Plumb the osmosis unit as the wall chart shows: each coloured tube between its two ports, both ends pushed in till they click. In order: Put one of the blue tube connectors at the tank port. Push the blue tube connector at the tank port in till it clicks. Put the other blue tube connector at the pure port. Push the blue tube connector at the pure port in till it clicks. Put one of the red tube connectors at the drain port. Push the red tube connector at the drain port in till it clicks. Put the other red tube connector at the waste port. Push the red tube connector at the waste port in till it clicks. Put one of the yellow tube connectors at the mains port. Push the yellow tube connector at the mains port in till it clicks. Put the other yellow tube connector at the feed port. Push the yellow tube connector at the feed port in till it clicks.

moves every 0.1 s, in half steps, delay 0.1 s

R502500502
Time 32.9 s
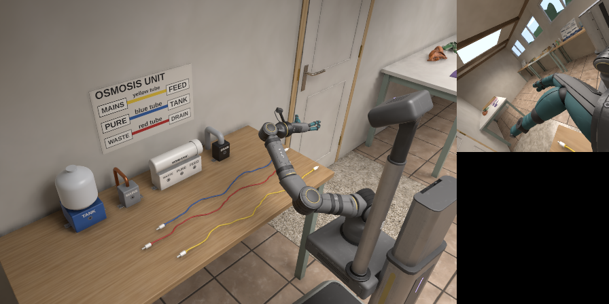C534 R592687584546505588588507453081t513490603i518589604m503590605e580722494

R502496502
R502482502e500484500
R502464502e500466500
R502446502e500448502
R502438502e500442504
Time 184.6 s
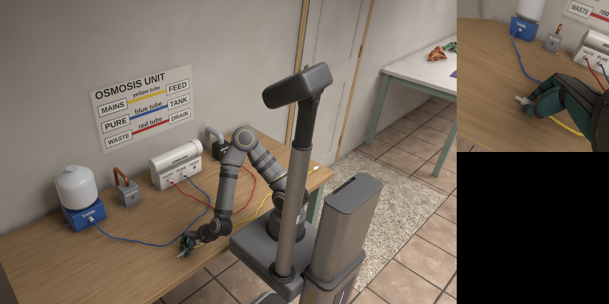C534 R466769472466590473438500579004t514527605i513549605m505537560e520671517

hold
Rm500500497
hold
R496500504500502500500t500514495i502489496m500500498
R486486505500506500500t501522491i503482492m500500498
R473470509498510500500t501527489i504477489
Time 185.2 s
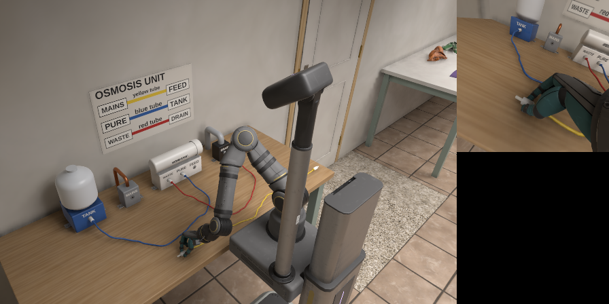C534 R466769473466590473439501579003t514527605i514549605m505537555e520671517

R451458515496522500500t501523491i503479491m500500498e508492499
R436458522492532499500t501515495i502486495m500501498
R437464534490540499500t501512496i502489496
R454468547490544499500t502514495i502486494
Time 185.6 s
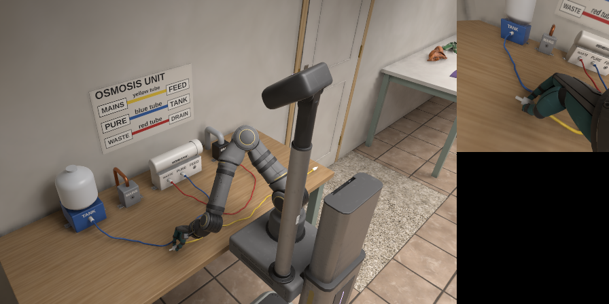C534 R457763475462589475450503586003t513528604i514550605m505538553e521670517

R479472558490544501500t502517494i502483493
R498476566490546501500t502512497i502488496
R509480571490546501500i502488496
R511484571490546499500t502512496
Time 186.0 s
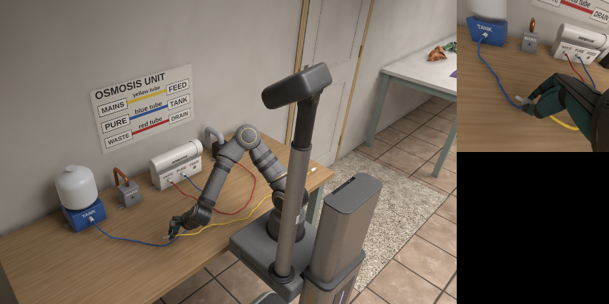C534 R453758485457588480474509596004t513528605i513550605m505538553e522670518

R506488568490544499500
R498488566492544499500e508506517
R490490565492544499500
R482492564490546499500
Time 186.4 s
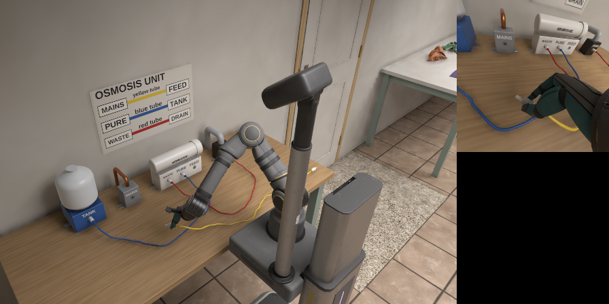C534 R453756497453587487500515599004t514528605i513550605m505538553e526669520

R478494562490546499500
R476494561490546499500
R474496561490546499500t501514496i502487496
R474496561490546499500t501512496i502488496
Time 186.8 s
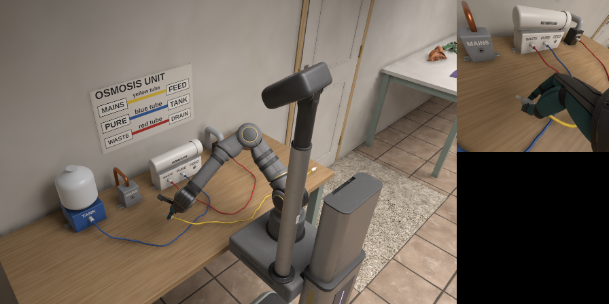C534 R449755507451587495527520594004t514528605i513550605m505538553e524671522

R472496561490544499500
R472498563490544499500
R472500563490544499500t502515495i503485494
R472502561490546499500t501513496i502487495
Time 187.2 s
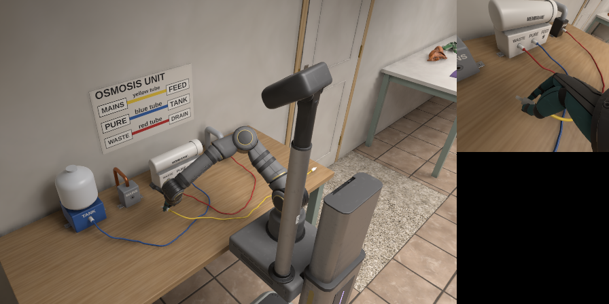C534 R444755518451587503551526582004t513528605i513550605m505538553e521676524

R473504557492544499500t502515495i502485494
R477506550492538499500t502517494i502483493
R485506536496526500500t503520492i504481492
Rt503522491i504479491
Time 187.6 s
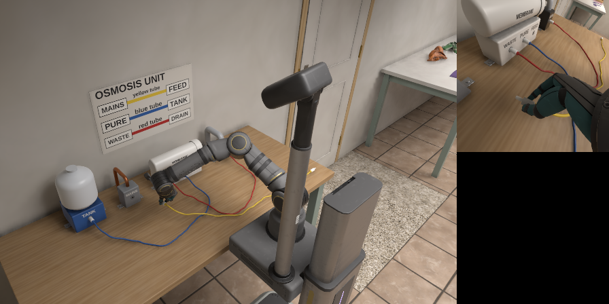C534 R440756527454588510569529566003t513528605i513550605m505538553e517682524

Rt503520492i504481492
Rt502512496i502488496
hold
hold
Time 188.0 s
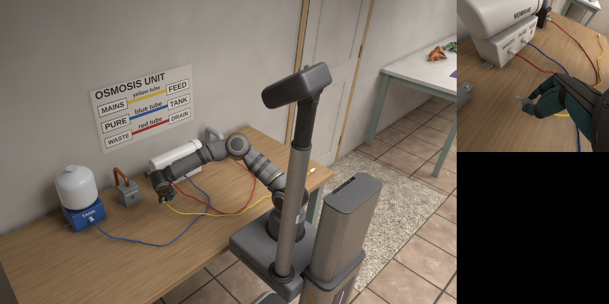C534 R439756529454588511572529563003t513528604i513550605m505538553e515683524

R502498502498500500500
hold
B500504500
B499517499
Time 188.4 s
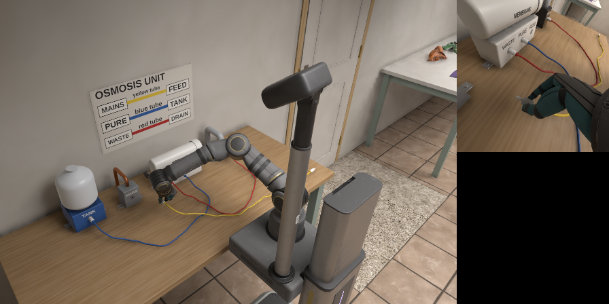C534 R439756529454588511572530563003t513528604i513550606m505538553e516683524

B499533499
B498546498
R496502496 B498551498
B498546498
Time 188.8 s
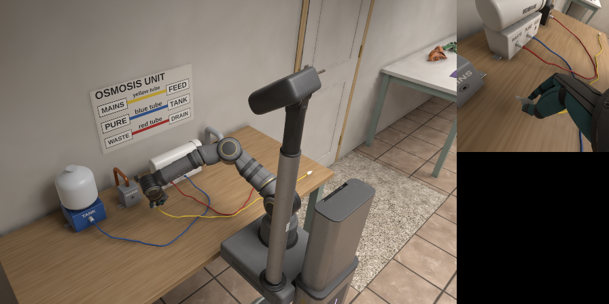C534 R429756520454588511572530563003t513528604i513550606m505538553e508683516

B499533499
B500516500
Rt503511497
hold
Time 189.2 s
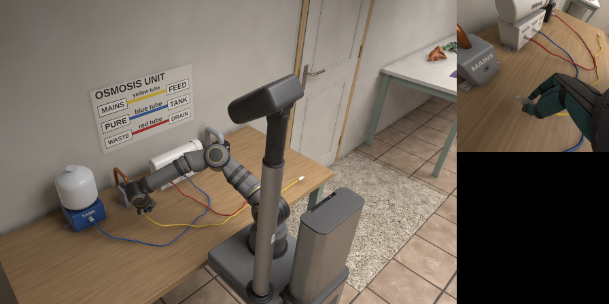C534 R421756512454588511572530563003t513528604i513550606m505538553e498683507

hold
hold
hold
hold
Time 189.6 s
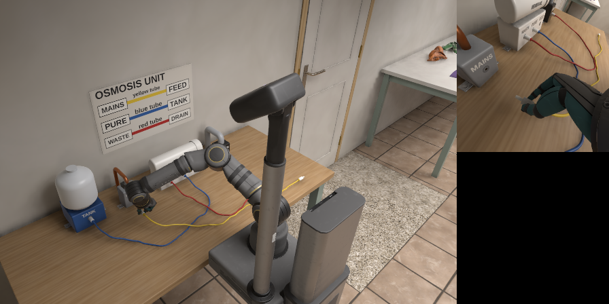C534 R421756512454588511572530563004t514528605i513550605m505538553e497683507

hold
hold
R496502516
R489506533
R479510554
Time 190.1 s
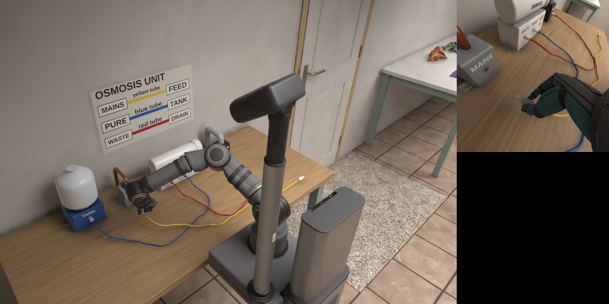C534 R421756513454588511572530563004t514528605i513550605m505538553e497684507

R474512567
R471512571500498500500
R470512569
R473510557t501514496i502487495
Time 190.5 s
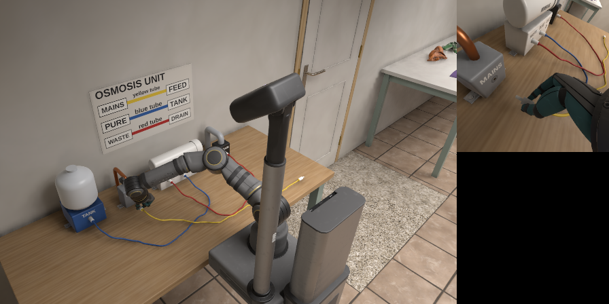C534 R417758523454588511572530563004t514528605i513550605m505538553e496688508

R478506544t501512496i502488495
R487502527t501513496i502487495
Rt502512496i502488496
hold
